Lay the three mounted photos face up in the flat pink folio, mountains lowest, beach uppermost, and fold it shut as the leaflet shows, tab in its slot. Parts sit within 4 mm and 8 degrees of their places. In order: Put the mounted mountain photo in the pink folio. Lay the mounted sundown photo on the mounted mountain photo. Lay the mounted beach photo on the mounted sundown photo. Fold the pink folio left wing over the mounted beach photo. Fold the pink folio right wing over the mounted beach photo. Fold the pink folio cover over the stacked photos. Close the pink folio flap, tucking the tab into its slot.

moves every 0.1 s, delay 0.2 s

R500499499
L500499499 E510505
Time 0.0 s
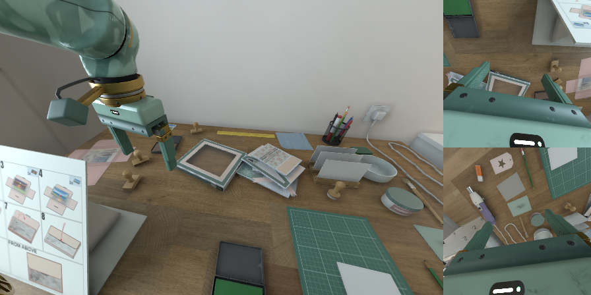C536 R638537268500600500408500540110e572509264 L458552305499600499408500539110e396481272 E524537

L500499499 E535516
E568531
E596544
E611551
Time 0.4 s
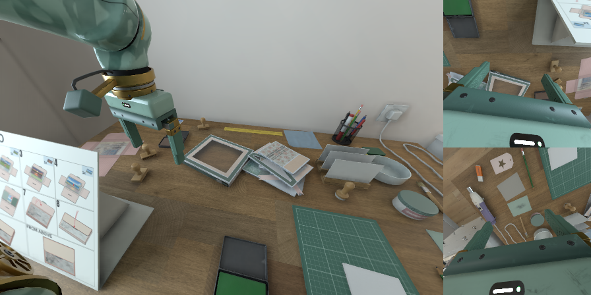C539 R642536257500600500412499548110e575508258 L465551309499600499412500547110e401480281 E528540

E607549
E585539
E552524
hold
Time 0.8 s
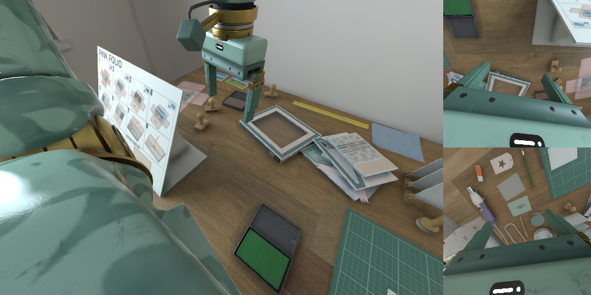C551 R640532192500600501442499582110e581503223 L505546317499600500442500581110e435475321 E555552

hold
hold
hold
hold
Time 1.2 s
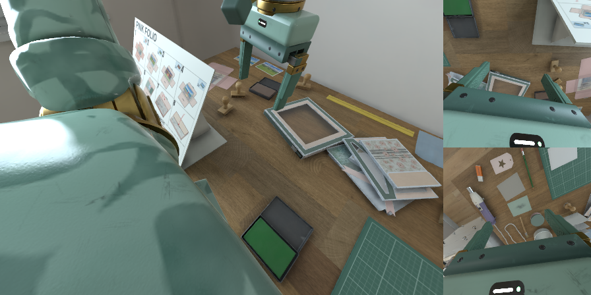C554 R634530176500600501453499588110e580502213 L516545316499600500452500588110e447474329 E562555

hold
R499499500 L499499500
R498493500e500498499 L498494499e498497502
R498484499e499493496 L498485499500500499500e497488499
R497477498501500499500e498487492 L498478499e497477493
R498473498e497482490 L498473499e498472490
R499474499e496480490 L499474499e499473491
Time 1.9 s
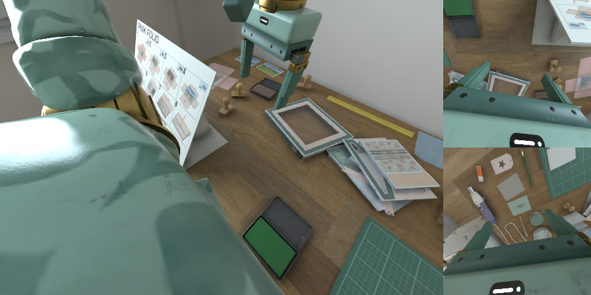C554 R635529176500600500453500588110e580503213 L517544317500600500453500588110e447474329 E562555

R500478500e496482491 L500478500e500475493
R500479500e497483491 L500479501e501476494
R500480500e497484492 L500480500e501476495
R500482500500500500500e497485492 L500481500e502477496
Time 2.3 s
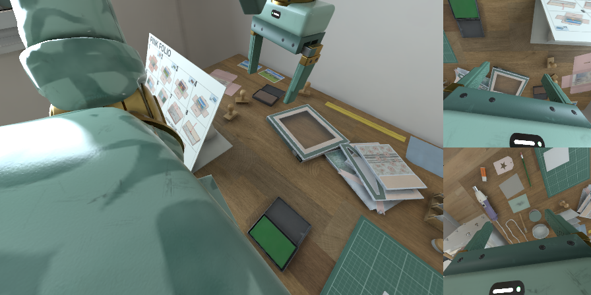C554 R639528178501600501453499588110e583503211 L521543319500600500453500588110e451471328 E562555

R501487501e498488493 L501486501e504479498
R502495501499500501500 Le504487500
L501499500500500501500
hold
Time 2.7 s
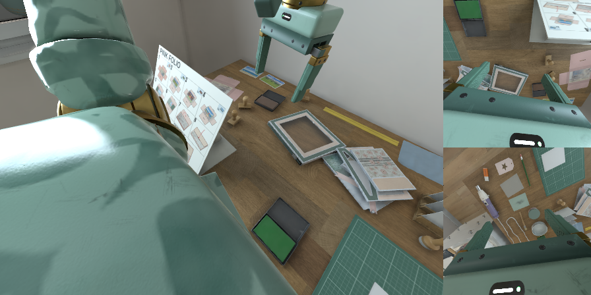C554 R645530181501600501453499588110e587508210 L526545322500600500453500588110e457472329 E562555

hold
hold
hold
E492500
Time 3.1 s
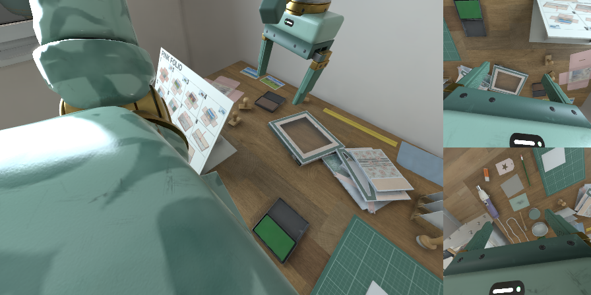C554 R645532181499600500453500588110e588509210 L527546322499600500453500588110e459472329 E562555

E472500
E445500
E415500
E387500
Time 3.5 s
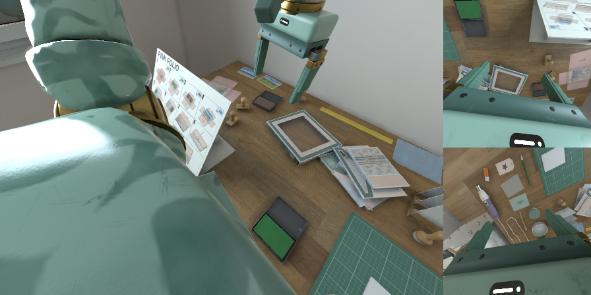C554 R647532187500600500450500587110e588509213 L524546323499600500449500586110e455472327 E560555

E364500
E348500
E340500
E339500
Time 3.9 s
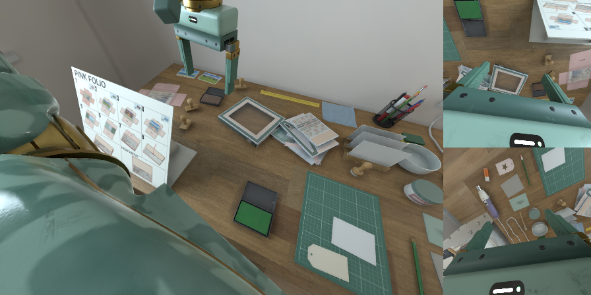C554 R653532243500600500423500563110e588509247 L489546327499600499422500563110e423472306 E539555

E346500
E359500
E379500
E406500
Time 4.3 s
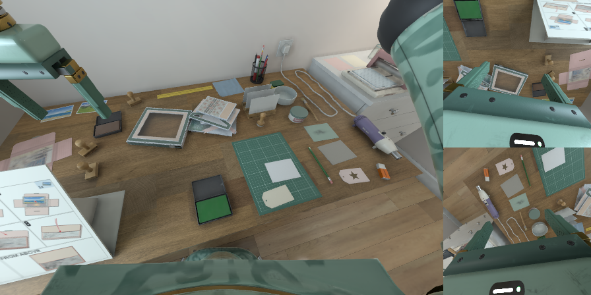C554 R598532349500600500400500490110e550509306 L423546293500600499401500489110e391472232 E494555

E437500
hold
hold
hold
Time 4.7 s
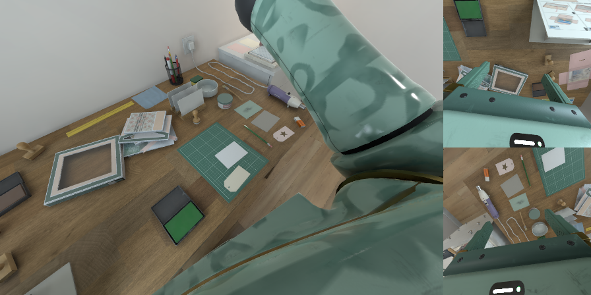C554 R539532380500600500414500450110e513509321 L403546256500600499414500449110e400472187 E469555

hold
hold
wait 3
R503500500500500499500
R509501500501499497500
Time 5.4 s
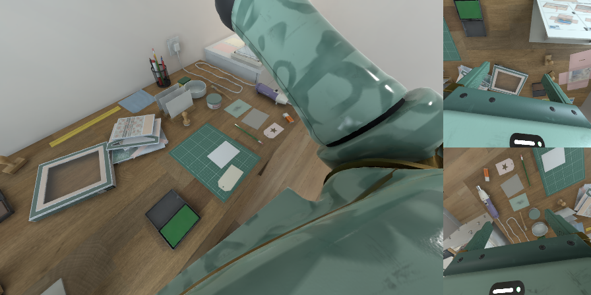C554 R527532383500600500418500443110e506509322 L402546248500600499418500442110e403472180 E465555

R515502501501499495500
R520502502500499492500
R526503502500498489500
R532502502500497486500
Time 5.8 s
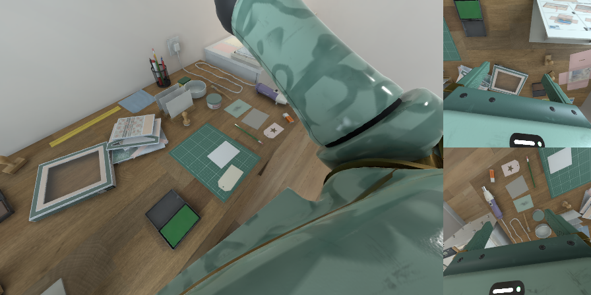C554 R532532384506600500419505442110e506510323 L402546248500600499418500442110e403472180 E465555

R536500501500497484500
R541498501499496481500
R544494501498495478500
R546489500497495475500
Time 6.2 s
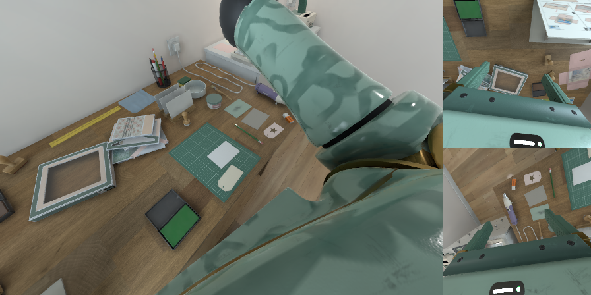C554 R546533385527596501424522438110e508516326 L402546248500600499418500442110e403472180 E465555

R546483499496495472500
R545476498494493468500e510532509
R539469499492492466500e512535508
R532461500490492462500e512535507
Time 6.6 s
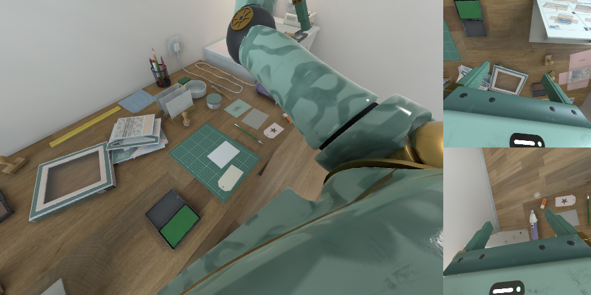C554 R567528385562578500443545431110e511525330 L402546248500600499418500442110e403472180 E465555

R522453502489492459500e514537505
R507448505486492457500e517539503
R490446508484492454500e519540502
R470447513482491450500e521543499
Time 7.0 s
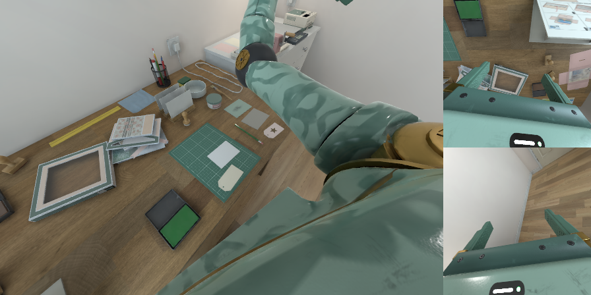C554 R579510385595531501483554418110e517540333 L402546248500600499418500442110e403472180 E465555

R447453518480492447500e523543496
R424466522479492445500e526542494
R406479521478495442500e531539493
R402479510481505438500e540526497
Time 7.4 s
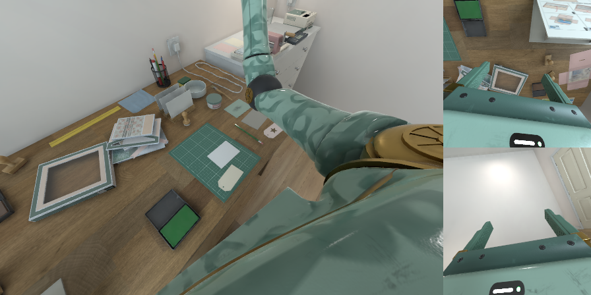C554 R562488392590459515526523406110e525557333 L402546248500600499418500442110e403472180 E465555

R404477497487517434500e549509504
R403491493492527430500e556498506
R403518498496532428500e559491505
R422527508498529435500e556478505
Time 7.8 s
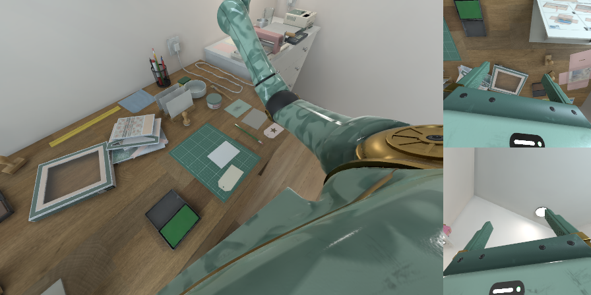C554 R519479395526407526507475403110e541568332 L402546248500600499418500442110e404472180 E465555

R450516517496523446500e551464506
R474506519494518454500e548457504
R488512518493515456500e546457499
R500526517493514455500e547459493
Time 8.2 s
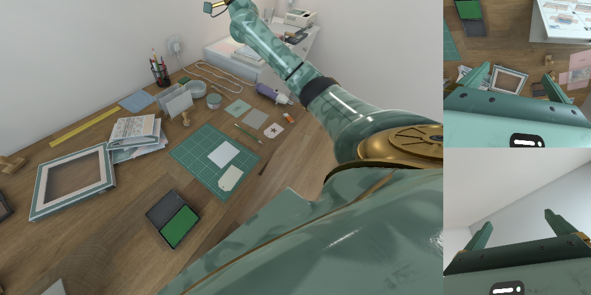C554 R491486398460415534454487412110e563559334 L402546248500600499418500442110e403472179 E465555

R513538513493511455500e546463487
R521548507492507457500e541469483
R517551502492503461500e528477487
R502548498492498465500
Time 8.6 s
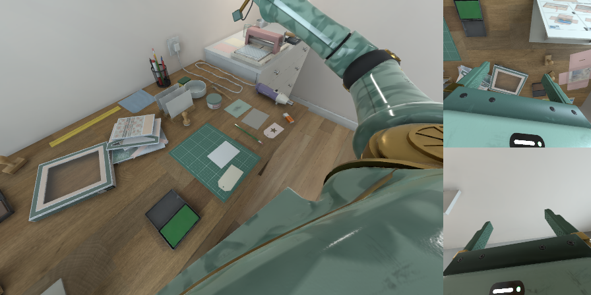C554 R489497406426458553437516424110e582543332 L402546248500600499418500442110e403472180 E465555

R493546497492495468500
R495543496493495470500
R500540493494495470500
R505537491494494471500
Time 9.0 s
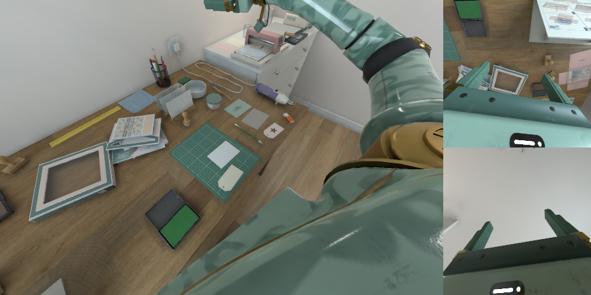C554 R492522406417513554455540420110e588537329 L402546248500600499418500442110e404472180 E465555

R510535490494493471500
R514531489495493472500
R518527489496493474500
R520523489497492474500
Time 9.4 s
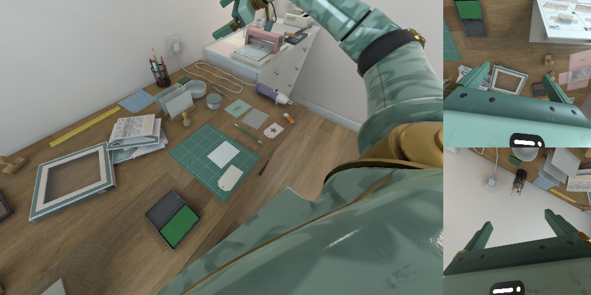C554 R494538403427552543483547413110e584534331 L402546248500600499418500442110e403472180 E465555

R522519490497492475500
R523519490497491475500
R523525489497486474500
R519527490497482476500e488492505
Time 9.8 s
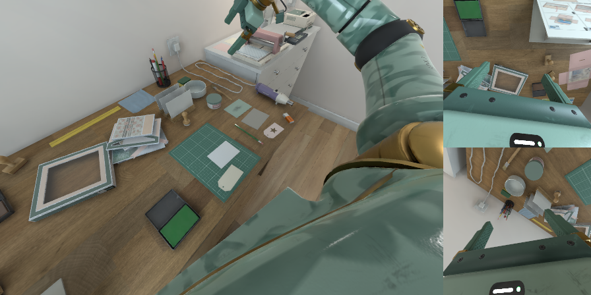C554 R503548398448579533511544411110e581531333 L402546248500600499418500442110e403472180 E465555

R516526492496482480500e492489502
R517522492496484483500e492489503
R518518493495485485500e495491500
R518514494495486487500e495491500
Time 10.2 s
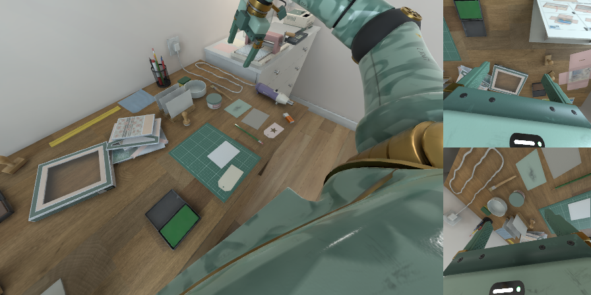C554 R512560394471594518547530417110e577527334 L402546248500600499418500442110e404472180 E465555

R517511494496488489500e496494501
R516508495496489490500e496492500
R515506496496490491500e496494500
R514504497497492493500e497494500
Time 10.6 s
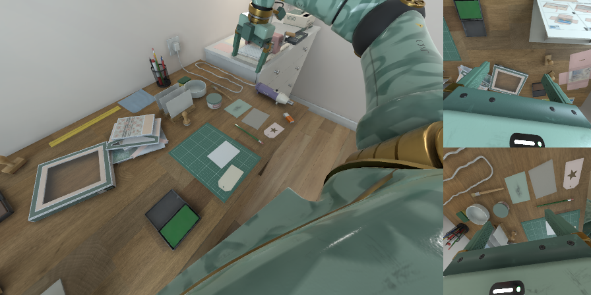C554 R519566391487599507567514428110e575524334 L402546248500600499418500442110e404472179 E465555

R512503498497494494500e497494500 L500500499
R510502498498495496500
R508502498498496497500
R505500498498497498500
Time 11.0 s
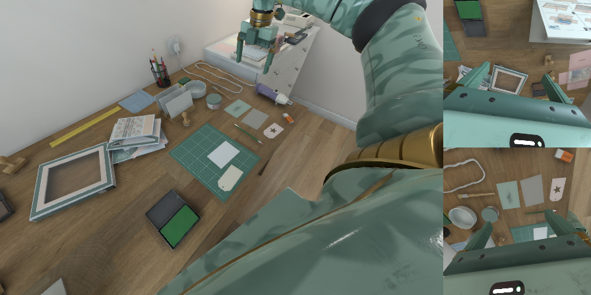C554 R525569391497600502577503436110e574521335 L401547248500600499418500442110e403472180 E465555

R503500499
hold
hold
hold
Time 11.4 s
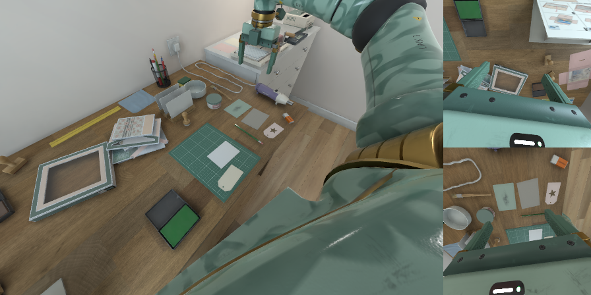C554 R527569390500600500579500439110e574521335 L401546248500600499418500442110e403472180 E465555

B500498504
R500499499 B499493514
B499488527
B498483539
B498477550
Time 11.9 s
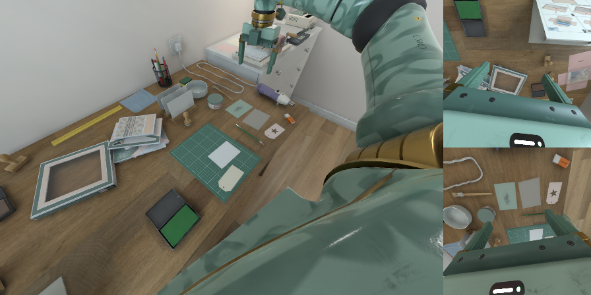C554 R527569390500600500579500439110e574521335 L402547248501600499418500442110e404472180 E465555

B498473558
B498470565
B498468570
B498466574
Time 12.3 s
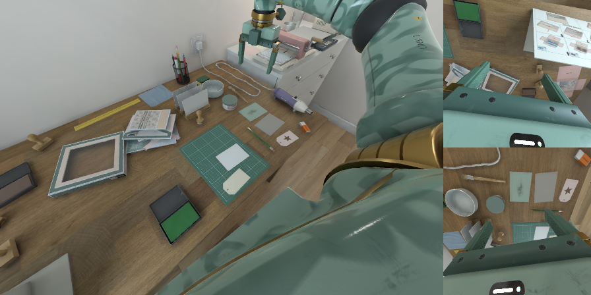C554 R527569390499600500579500439110e574521335 L401546248500600499418500442110e403472180 E465555

B498465575
B498467571
B498468569
B498472562
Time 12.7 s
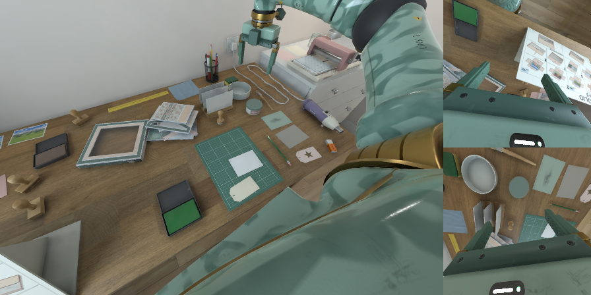C554 R527569390499600500579500438110e574521335 L401546248500600499418500442110e403472180 E465555

B498475554
B498480543
B499485533
B499491520
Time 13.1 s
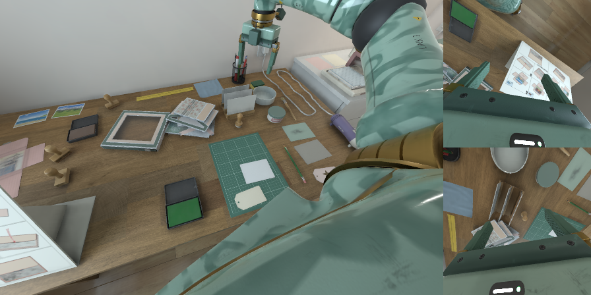C554 R527569390500600500579500438110e574521335 L401546248500600499418500442110e403472180 E465555

B499496507
hold
hold
hold
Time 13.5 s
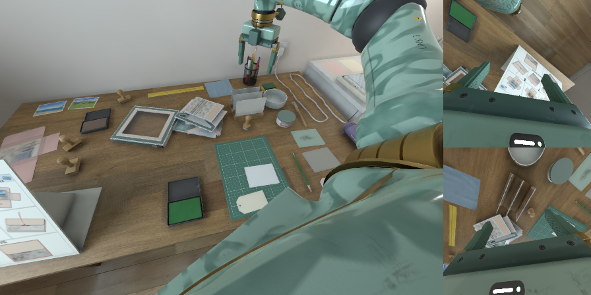C554 R527569390500600500579500438110e574521335 L401547248500600499418500442110e403472180 E465555

hold
hold
hold
L499499499
L497498497501501500500
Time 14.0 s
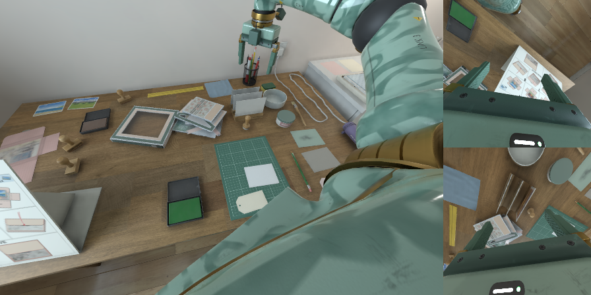C554 R527569390499600500579500439110e574521335 L401546248500600499418500442110e403472180 E465555

L494496494502501500500e500502489
L490494491503502500500e501503485
L488493488504503500500e501505480
L486493486505504499500e500508476
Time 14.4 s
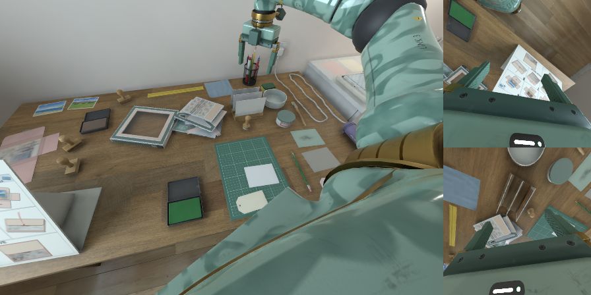C554 R527569390499600500579500438110e574521335 L399545247501600501418501443110e403473177 E465555

L484493484506505499500e500511473
L483494482506506499500e500514471
L484496480507508499500e499517469
L485498479508510499500e499521467
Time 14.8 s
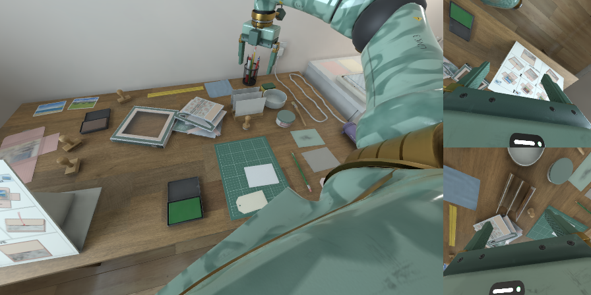C554 R527569390499600500579500438110e574521335 L393542241503599510414507449110e403476167 E465555

L486500479509511498500e498526468
L488504481510514498500e496530470
L491507484511517498500e494534472
L495510488511519499500e492538477
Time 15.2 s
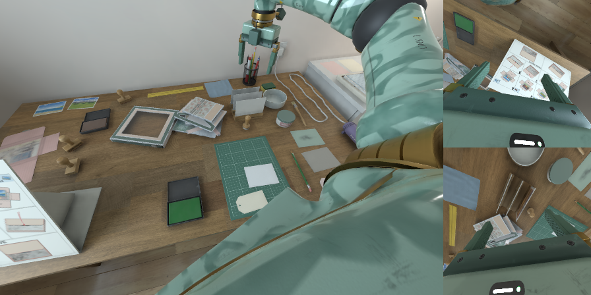C554 R527569390499600500579500438110e574521335 L386542232509597523407516466110e402486152 E465555

L498513493512521500500e489542482
L501515499513525500500e487542488
L505516504513528501500e484542496
L509516510513530503500e482542502
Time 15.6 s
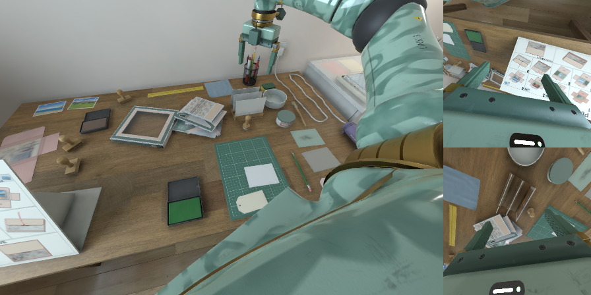C554 R527569390499600500579500438110e574521335 L384547228520591537402521500110e399504141 E465555

L512515516514531504500e480538511
L516513521514533506500e479534517
L518510523513535508500e477528524
L520507525513537509500e478521529
